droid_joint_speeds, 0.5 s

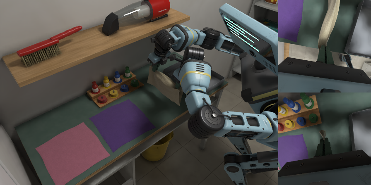R joints 144 -2 -82 51 -100 104 -96, 673 -20 166, 22 -15 -96, -56 -83 0, 3. L joints 146 31 -80 106 -82 92 -138, 527 83 168, 22 -15 -96, -58 -82 0, 3. Torso joints 189. Base. Camera 461 945 881, 22 -71 -67, -96 -29 -1

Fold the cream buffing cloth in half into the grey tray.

[0.00, -0.01, 0.00, -0.02, 0.00, 0.00, -0.01, 1.00, -0.01, 0.00, 0.00, -0.02, 0.01, 0.00, -0.01, 0.95, 0.000, -0.082, -0.117, -0.004]
